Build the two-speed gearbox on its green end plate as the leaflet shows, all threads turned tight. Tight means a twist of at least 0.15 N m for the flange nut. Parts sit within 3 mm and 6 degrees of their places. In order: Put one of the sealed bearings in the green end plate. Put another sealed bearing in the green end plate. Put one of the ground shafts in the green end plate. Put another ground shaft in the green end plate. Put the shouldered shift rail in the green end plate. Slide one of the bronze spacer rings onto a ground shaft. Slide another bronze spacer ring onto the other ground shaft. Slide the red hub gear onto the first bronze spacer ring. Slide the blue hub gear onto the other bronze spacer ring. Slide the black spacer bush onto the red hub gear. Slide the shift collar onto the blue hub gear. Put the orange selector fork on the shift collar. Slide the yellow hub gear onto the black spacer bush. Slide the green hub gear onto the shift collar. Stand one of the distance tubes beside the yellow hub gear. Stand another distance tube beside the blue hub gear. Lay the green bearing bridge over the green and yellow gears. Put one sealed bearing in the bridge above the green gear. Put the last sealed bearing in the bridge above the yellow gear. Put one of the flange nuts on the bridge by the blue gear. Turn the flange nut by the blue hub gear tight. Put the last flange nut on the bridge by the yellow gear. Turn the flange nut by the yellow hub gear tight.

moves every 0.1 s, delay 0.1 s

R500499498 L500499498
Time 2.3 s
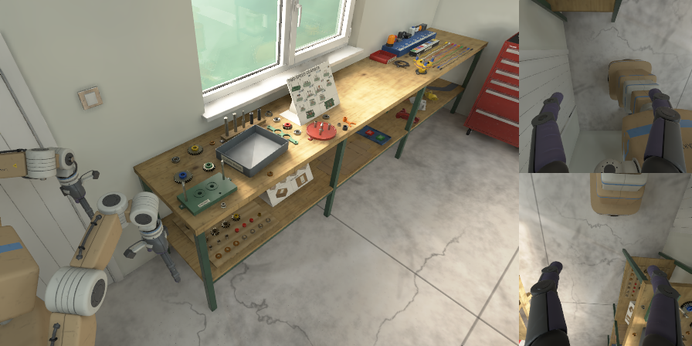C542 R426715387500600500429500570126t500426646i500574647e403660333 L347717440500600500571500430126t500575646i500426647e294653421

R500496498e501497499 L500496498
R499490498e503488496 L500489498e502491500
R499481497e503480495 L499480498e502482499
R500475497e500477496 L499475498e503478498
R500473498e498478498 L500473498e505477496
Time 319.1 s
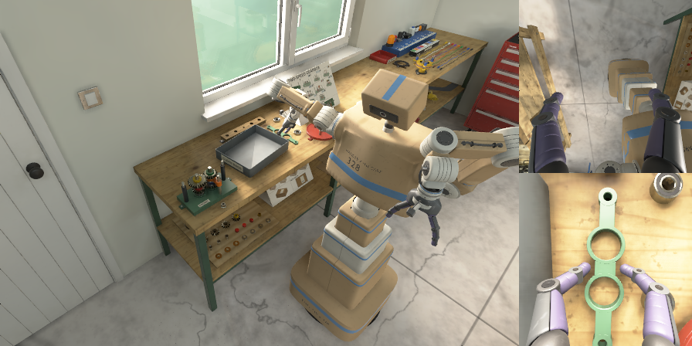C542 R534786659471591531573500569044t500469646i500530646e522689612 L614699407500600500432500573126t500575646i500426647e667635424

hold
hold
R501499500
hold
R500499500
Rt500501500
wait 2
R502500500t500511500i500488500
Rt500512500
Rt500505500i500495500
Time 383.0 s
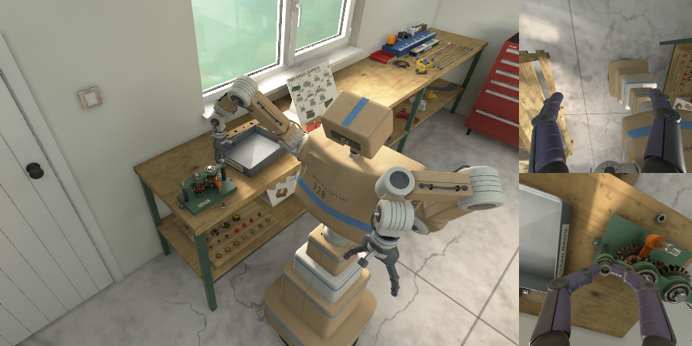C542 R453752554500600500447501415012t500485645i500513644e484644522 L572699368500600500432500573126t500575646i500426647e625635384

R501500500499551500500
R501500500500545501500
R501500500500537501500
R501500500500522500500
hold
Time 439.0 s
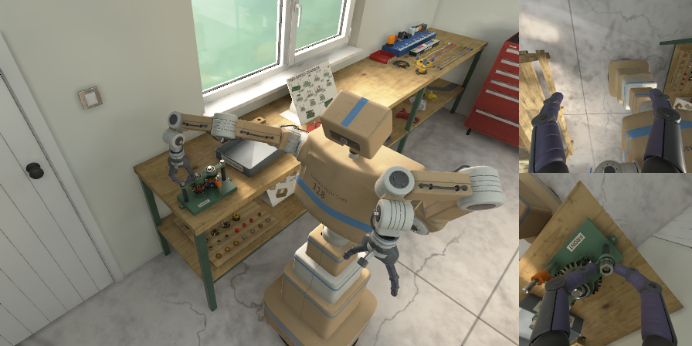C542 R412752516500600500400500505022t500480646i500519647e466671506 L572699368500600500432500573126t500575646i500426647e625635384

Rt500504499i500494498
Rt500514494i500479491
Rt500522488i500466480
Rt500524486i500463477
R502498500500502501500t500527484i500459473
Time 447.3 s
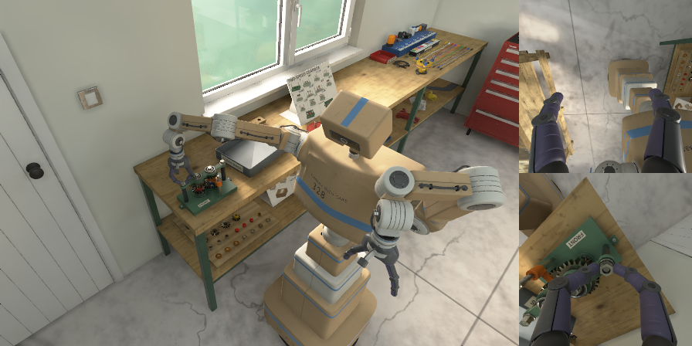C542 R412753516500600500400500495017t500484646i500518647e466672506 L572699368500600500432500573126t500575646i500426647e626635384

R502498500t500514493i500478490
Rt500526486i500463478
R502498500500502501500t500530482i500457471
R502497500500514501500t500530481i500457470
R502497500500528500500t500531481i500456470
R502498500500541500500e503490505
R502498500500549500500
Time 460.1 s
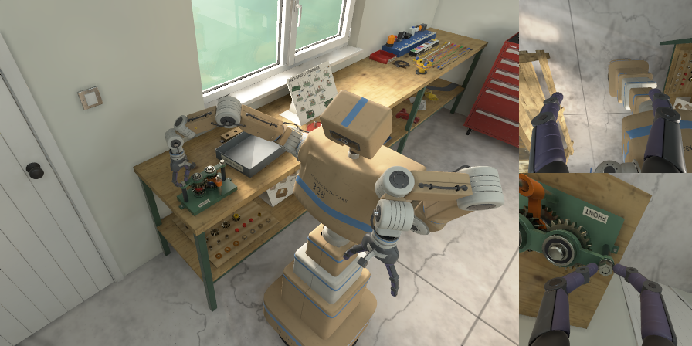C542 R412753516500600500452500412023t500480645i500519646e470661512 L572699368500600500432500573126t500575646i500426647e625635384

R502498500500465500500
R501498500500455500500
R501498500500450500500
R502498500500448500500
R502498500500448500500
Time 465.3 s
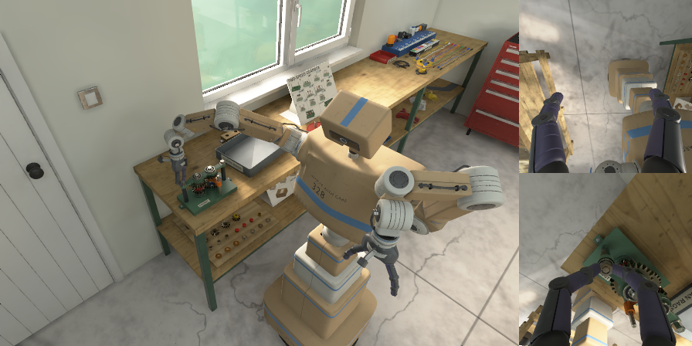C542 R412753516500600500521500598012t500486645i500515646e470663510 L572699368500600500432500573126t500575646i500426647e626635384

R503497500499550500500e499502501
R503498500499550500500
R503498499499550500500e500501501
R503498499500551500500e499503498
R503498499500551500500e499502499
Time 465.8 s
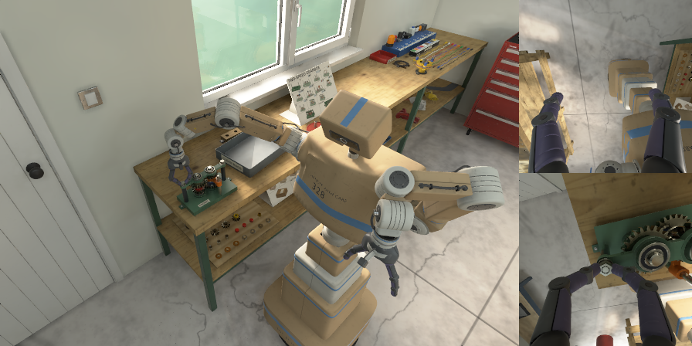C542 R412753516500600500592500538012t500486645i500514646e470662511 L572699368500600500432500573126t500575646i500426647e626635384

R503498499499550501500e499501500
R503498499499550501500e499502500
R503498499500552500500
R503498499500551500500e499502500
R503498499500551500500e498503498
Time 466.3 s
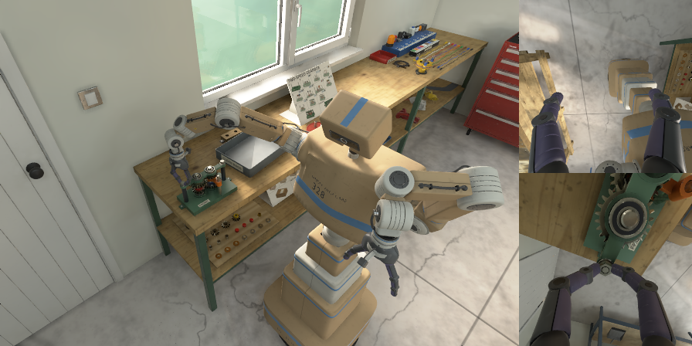C542 R412754516500600500584500446012t500485645i500514646e470661512 L572699368500600500432500573126t500575646i500426647e626635384

R502498499500552500500t500529483i500458470e499503498
R502498499500551501500e499502500
R502498499500550501500e499502499
R502498499500546500500
R502498500500540500500e499502499
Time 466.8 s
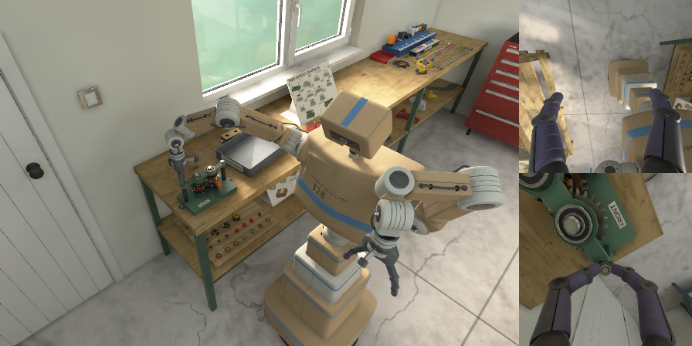C542 R412754516500600500504500400012t500485645i500514646e470662511 L572699368500600500432500573126t500575646i500426647e626635384

R502498500500529500500
R502498500500514500500t500530482i500457469
hold
hold
hold
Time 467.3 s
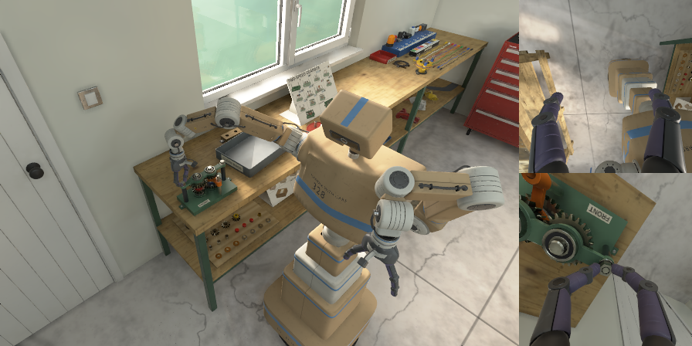C542 R412754516500600499463499407013t500485645i500514646e470661512 L572699368500600500432500573126t500575646i500426647e626635384

hold
R502498499501508500500
R502498499501515500500
R502498500500511500500
R501498500500505501500
hold
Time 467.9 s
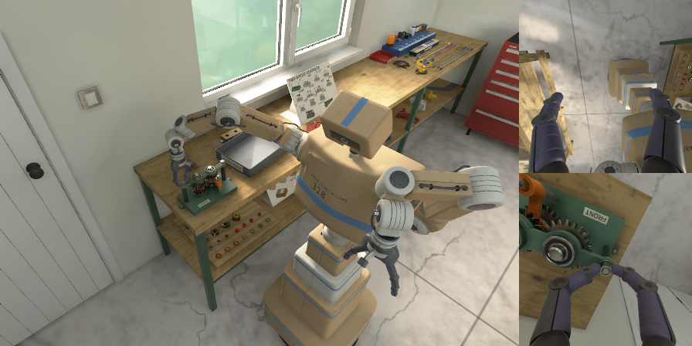C542 R413753516500600500452500412012t500485645i500514646e470661512 L572699368500600500432500573126t500575646i500426647e625635384

hold
Ri500460472
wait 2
Rt500515493i500477488
Rt500499500i500499500
Rt500498500i500502500
Rt500497500i500503500
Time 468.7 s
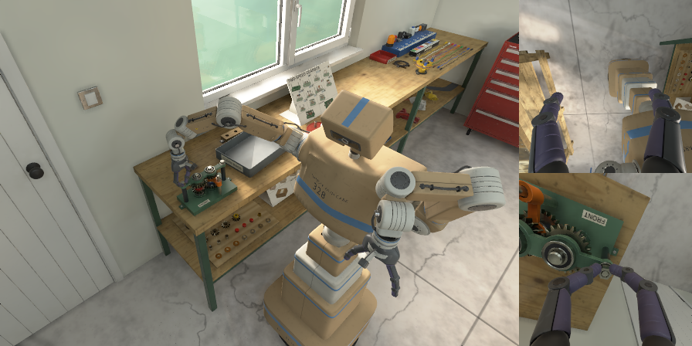C542 R414753515500600500451500413011t500485644i500513645e470661512 L573699368500600500432500573126t500575646i500426647e625635384

Rt500497499i500503499
hold
hold
hold
hold
Rt500501500
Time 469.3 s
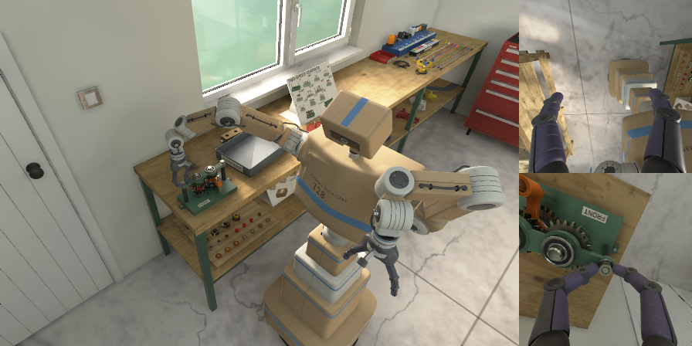C542 R412753516499600500451500413020t500481644i500518645e470661512 L572699368500600500432500573126t500575646i500426647e625635384

hold
Ri500499500
hold
R502493500t500485502i500515501
R502485500t500475502i500524501
R507475500t500480502i500522501
R514466501t500492500i500511500
R523461501i500502500
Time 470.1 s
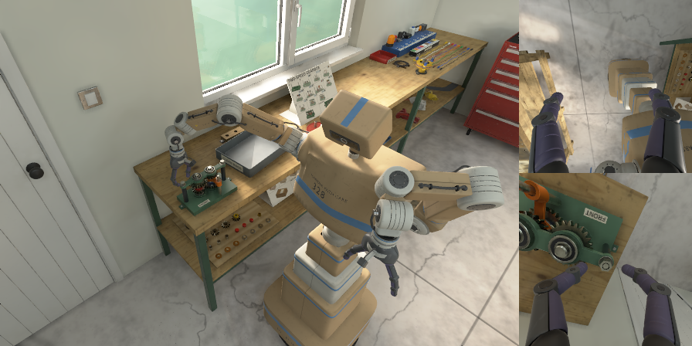C542 R413748516499600500451499413058t500461646i500536646e473657512 L572699368500600500432500573126t500575646i500426647e626635384

R530458501
R531462502
R526470502
R518479501
R512486501
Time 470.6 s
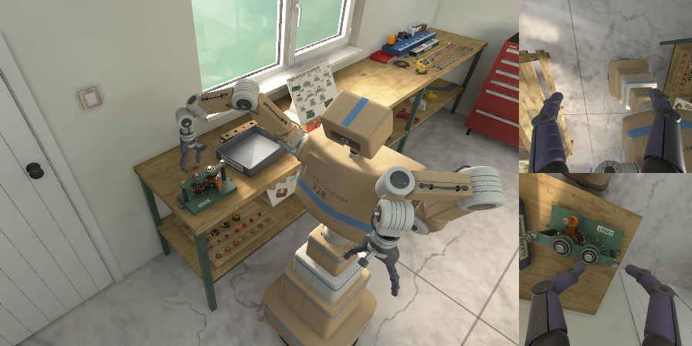C542 R427728517499600500451499413060t500461646i500538646e488642511 L572699368500600500432500573126t500575646i500426647e625635384

R507492501
hold
R502498500
hold
hold
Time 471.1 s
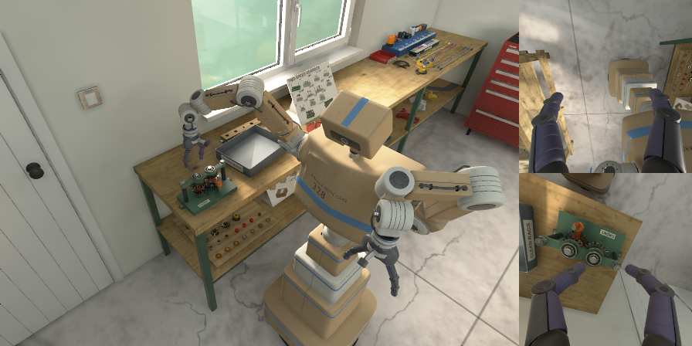C542 R430725517499600500451500413060t500461646i500538646e491639510 L572699368500600500432500573126t500575646i500426647e625635384

hold
hold
hold
hold
hold
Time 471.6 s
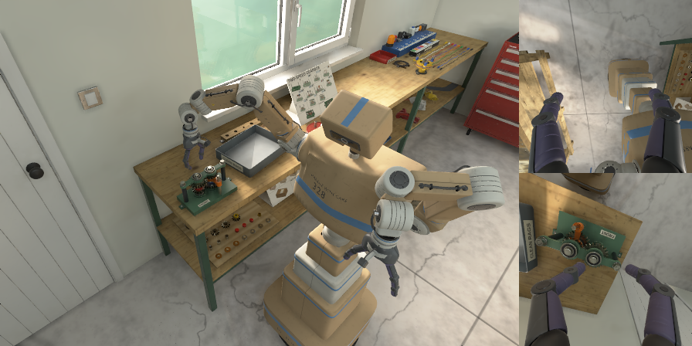C542 R430725517499600500451500413060t500461646i500538646e491639510 L572699368500600500432500573126t500575646i500426647e625635384

done
